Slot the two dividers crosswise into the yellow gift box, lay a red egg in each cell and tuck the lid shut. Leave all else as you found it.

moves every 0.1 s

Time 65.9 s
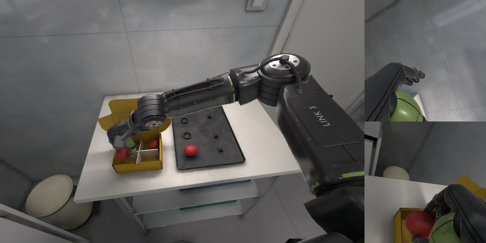C546 R452614329490599490409495541024t515517624i515568625m507545563r490543556l478542551e553546329 L373541268551488585580470448096t515512623i521394624m504394625r487393622l472396602e394611217 E487546

Rt500506499i501495499
Rt500505500i500496500m500499502r500500501l501500501
Rm500499503r500499502l501499502
R500501500t500505500i500495499r500499503
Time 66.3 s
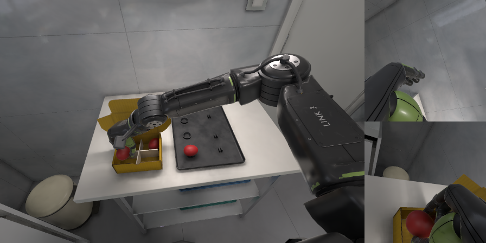C546 R452613329490599490409495542025t515517624i515569626m507544565r490543557l479541552e553546329 L373541268551488585580470448096t515512623i521394624m504394625r487393622l472396602e394611217 E487546

R498509501500502501500l500499502
R496517502500504501500
R497519501500503500500
R500518500
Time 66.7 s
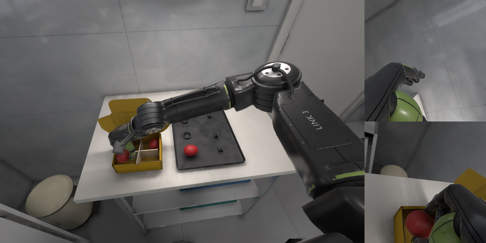C546 R451620330489599490411495545025t515516625i515569625m507544566r490542559l478540554e551551329 L373541268551488585580470448096t515512623i521394624m504394625r487393622l472396602e394611217 E487546

R502517500
R503515500e498509499
R504513500e500506500 Le502499500
R505511501
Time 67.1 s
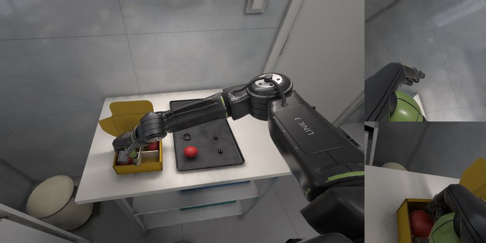C546 R451629330489599490411494545025t515516625i515568625m507544566r490542559l478540554e551557329 L373542268551489585580470448096t515512623i521394624m504394625r487393622l472396602e395613218 E487546

R504508500
Ri501494499m500500501
R501499499i501495499
hold
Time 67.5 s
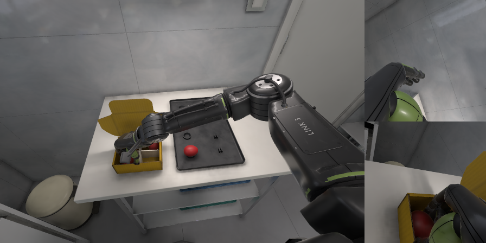C546 R452630330489599490411495545025t515516625i515568625m507544566r490542559l478540554e551558329 L373542268551488585580470448096t515512623i521394624m504394625r487393622l472396602e395612217 E487546

R502499499t500504499i501496499
R503499499t500501500i500499500
R503497498t500499500i500501500
R501490498t500497500i500503500
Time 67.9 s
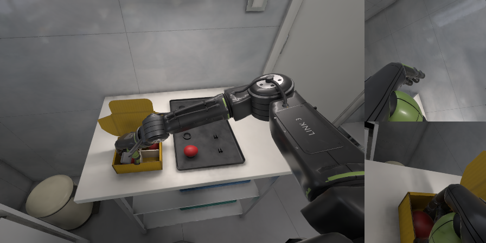C546 R452629330489599490411495545027t515515624i515570626m507544567r490542559l478540554e552558329 L373542268551488585580470448096t515512623i521394624m504394625r487393622l472396602e395612217 E487546

R499481498
R500471498500501500500
R503465499501503501500t500503500i500504500m500499503r500499503l500500502e504478500
R514468501503508502500t500504500m500499505r500498503l500500503
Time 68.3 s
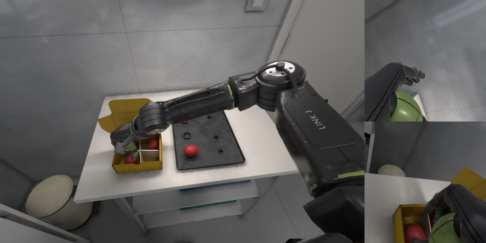C546 R453616330488599492413493548028t515515624i515574625m507543568r490541561l478540555e554550329 L373541268551488585580470448096t515512623i521394624m504394625r487393622l472396602e395611217 E487546

R526476503505513503500t500504500m499500506r500498504l500500503
R531484504506515504500r500499503
R531492505507516504500l500500502
R529497506507516504500t500501500m500500501r500500502
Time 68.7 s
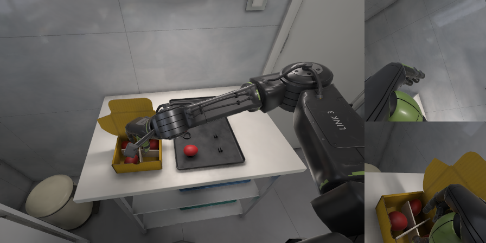C546 R465610333482598505427483566027t515518624i515575625m506544573r490540564l478540558e566550328 L373541268551488585580470448096t515512623i521394624m504394625r487393622l472396602e394611217 E487546

R527500507506516503500m500500501
R526503508506516503500l501499501
R526505508507516503500e513511497
R527505507507516503500
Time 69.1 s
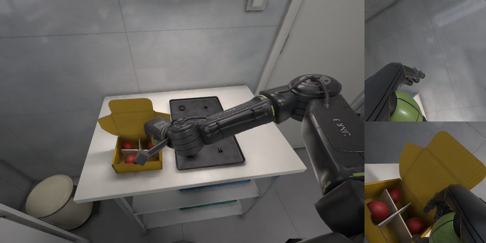C546 R476612336480596517444474579026t515518624i515575625m506543574r490540566l479539559e573556326 L373541268551488585580470448096t515512623i521394624m504394625r487393622l472396602e394612217 E487546

R528505506507515503500
R530504504507515504500
R533502501507516504500
R536500496507516504500e515513493
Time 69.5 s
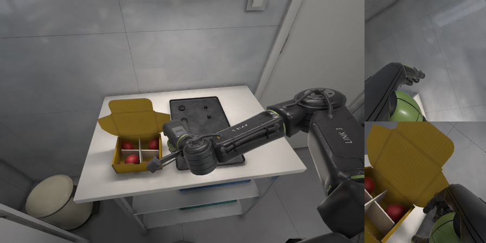C546 R491613339481592534469461587026t515518624i515575625m506543574r490540566l479539559e579563323 L373541268551488585580470448096t515512623i521394624m504394625r487393622l472396602e394612217 E487546

R539499493506516504500e515510492
R541500492506516505500e516512490
R541505491506515504500e516515489
R530512495505511503500e511515491
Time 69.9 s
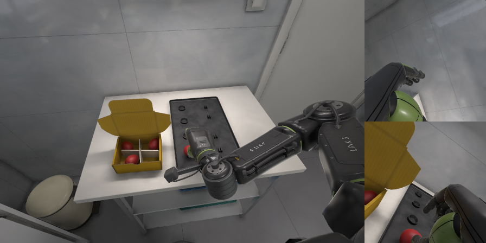C546 R508615336484587546491452587026t515518624i515575625m506543574r490540566l479539559e587569319 L373541268551488585580470448096t515512623i521394624m504394625r487393622l472396602e394612218 E487546

R517516500503507502500e506512494
R508512502
hold
hold
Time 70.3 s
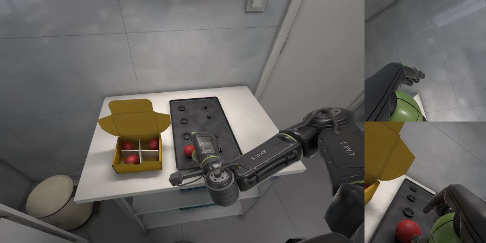C546 R511619336485586548496451587026t515518624i515575625m506543574r490540566l479539559e589572317 L373542268551488585580470448096t515512623i521394624m504394625r487393622l472396602e395612218 E487546

hold
R501499499
hold
R500506502500501500500t500494500i500506500
R498518506500502500500
R497523509500503500500
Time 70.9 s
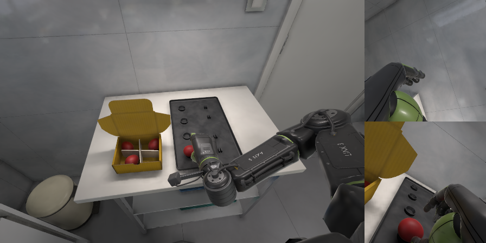C546 R510623337486586549497451587033t515514624i515580625m506544574r490540566l479539559e588575317 L373542268551488585580470448096t515512623i521394624m504394625r487393622l472396602e394612218 E487546

R498521510
R499513508e496503501
R501505503
hold
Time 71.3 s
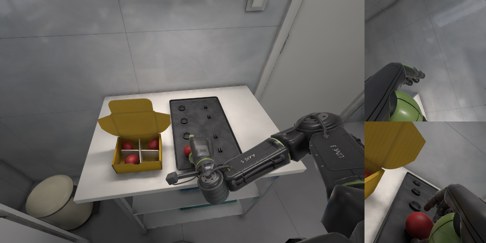C546 R509629340487586549498450587035t515512624i515581625m506544574r490540566l479539559e586577317 L373541268551488585580470448096t515512623i521394624m504394625r487393622l472396602e394612217 E487546

hold
R501500500
Rt500507500i500495500
hold
Ri500495500
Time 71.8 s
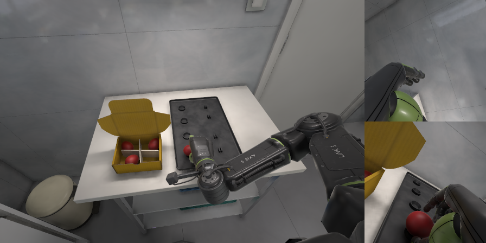C546 R509629340487586549498451587029t515517624i515578625m506544574r490540566l479539559e586577317 L373541268551488585580470448096t515512623i521394624m504394625r487393622l472396602e394612218 E487546

Rt500499500i500495500
Rt500499500i500495500
Ri500495500
Ri500495500
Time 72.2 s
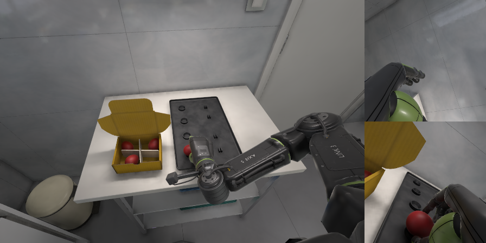C546 R509629340487586549498451587026t515516625i515572626m506544574r490540566l479539559e586577317 L373541268551488585580470448096t515512623i521394624m504394625r487393622l472396602e394612218 E487546

Ri500495500
Rt500504499i500497499
Rt501509499i501494498m500500498r500501499l500500499
Rt501513498i501490497m500500497r500500497l500500497
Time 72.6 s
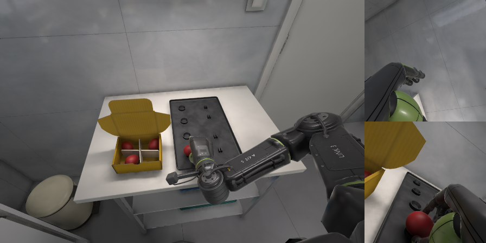C546 R509629340487586549498451587025t515517624i515570625m506544573r490540565l479539559e586577317 L373541268551488585580470448096t515512623i521394624m504394625r487393622l472396602e394612218 E487546

Ri501489498m500500497
Rm500500497r500500497l501500497
Rm500500497r500500497
Rm500500497l501501498
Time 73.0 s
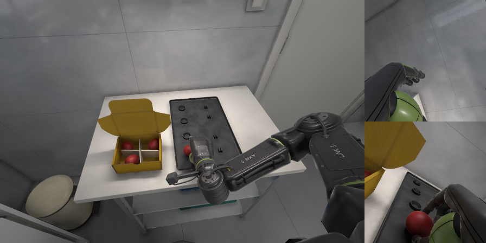C546 R509629340487586549498451587024t515518624i515570625m506544569r491540561l479539555e586577317 L373541268551488585580470448096t515512623i521394624m504394625r487393622l472396602e394612218 E487546

Rm500500497r499500497l500500498
hold
R500491500500499500500m500500497r500501497l500500498
R499476499
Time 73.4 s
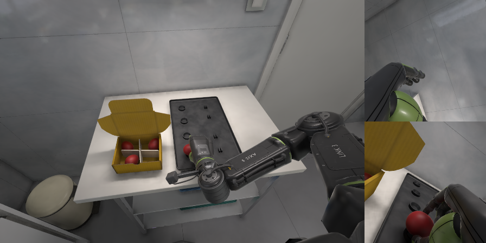C546 R509626340487586549497451587024t515518624i515570625m506544565r490540558l479540553e586576317 L373541268551488585580470448096t515512623i521394624m504394625r487393622l472396602e394612218 E487546

R495466499498496498500e502478506
R488463498495491495500m500501498r499501499l500501499
R483469497492487493500
R481479496491486492500
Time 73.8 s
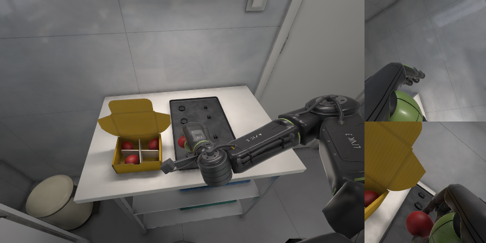C546 R503613339487591539481459589024t515518624i515570625m506545563r490541557l478541552e587566320 L373542268551488585580470448096t515512623i521394624m504394625r487393622l472396602e394612218 E487546

R480487496491486492500r500502499l500501499
R480491496492486492500e492479507
R480493496492485493500e492478506
R480495496491485493500e490481505
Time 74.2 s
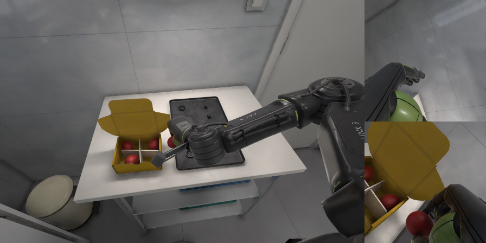C546 R494609337491597524457475587024t515518624i515570625m506545563r490543556l478542551e583556323 L373541268551488585580470448096t515512623i521394624m504394625r487393622l472396602e394612217 E487546

R481496496491486492500
R481497496491486493500
R481498496491486493500
R481498496491485493500
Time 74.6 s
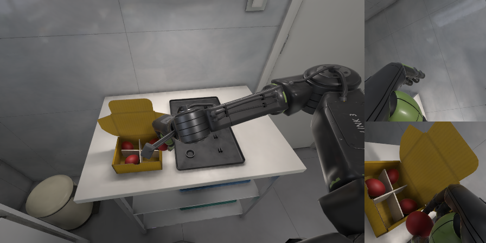C546 R485609335499600509437492577024t515518624i515570625m506545563r490543556l478542551e577550325 L373541268551488585580470448096t515512623i521394624m504394625r487393622l472396602e394612217 E487546

R481499496491485493500
R481500496491486493500
R481500496491486492500
R481501496492485493500
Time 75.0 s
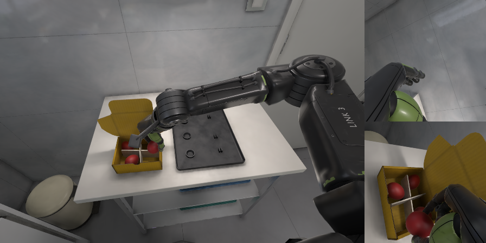C546 R476610333510599496421511561024t515518624i515570625m506545563r490543556l478542551e568546327 L373541268551488585580470448096t515512623i521394624m504394625r487393622l472396602e394612217 E487546

R483504496492487494500
R488509497493490495500e480500502
R493509498496493497500e486501501 Le500500500
Re495502501
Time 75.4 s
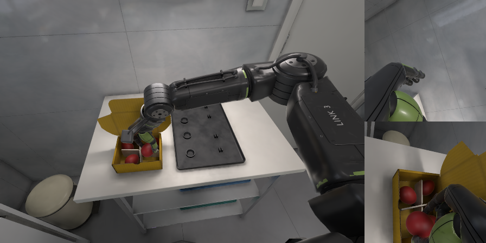C546 R471613332518598490415520548024t515518624i515570625m506545563r490543556l478542551e560546328 L373541268551488585580470448096t515512623i521394624m504394625r487393622l472396602e394612217 E487546

R501499499500499500500
R502500499
hold
hold
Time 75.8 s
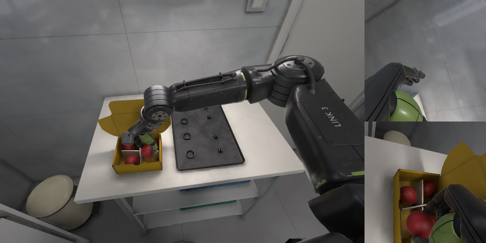C546 R471614331518598490415521548024t515518624i515570625m506545563r490543556l478542551e559547328 L373542268551488585580470448096t515512623i521394624m504394625r487393622l472396602e395612218 E487546

hold
R501498499
hold
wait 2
R500509500
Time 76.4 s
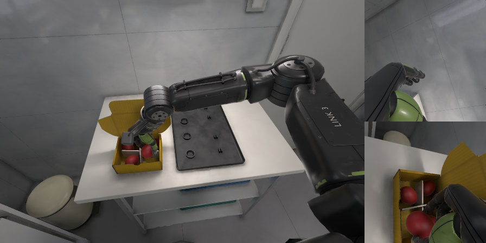C546 R471614331518598490415520548024t515518624i515570625m506545563r490543556l478542551e559547329 L373542268551488585580470448096t515512623i521394624m504394625r487393622l472396602e395612218 E487546

R499519501500501500500
R499522501
R500519501
R502517499
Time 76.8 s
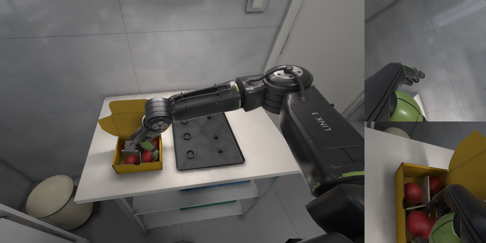C546 R471624332518598490415521549024t515518624i515570625m506545563r490543556l478542551e558552329 L373542268551488585580470448096t515512623i521394624m504394625r487393622l472396602e395612217 E487546

R502515499
R503514500
R503512500
R502506499
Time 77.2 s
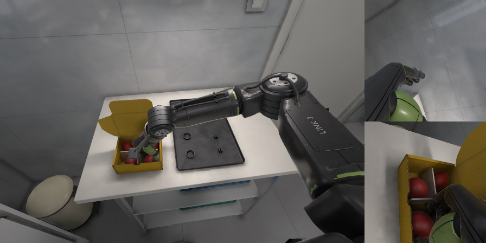C546 R471630332518598490415521549024t515518624i515570625m506545563r490543556l478542551e558556329 L373542268551488585580470448096t515512623i521394624m504394625r487393622l472396602e395612218 E487546

R502501499
Rt500511498
hold
hold
Li499500500m500507500r500502500
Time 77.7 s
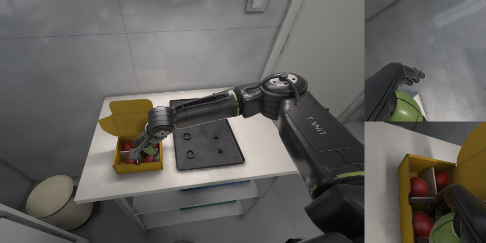C546 R472630332518598490415521549024t515518624i515570625m506545563r490543556l478542551e558557329 L373542268551488585580470448096t515512623i521394624m504394625r487393622l472396602e395612218 E487546

Li497500500m500533494r500520501l501508504
Li495500500m501555473r501551487l503537506
Lm502549457r502561457l507561486
Li497500500m502525462r502540448l506551460
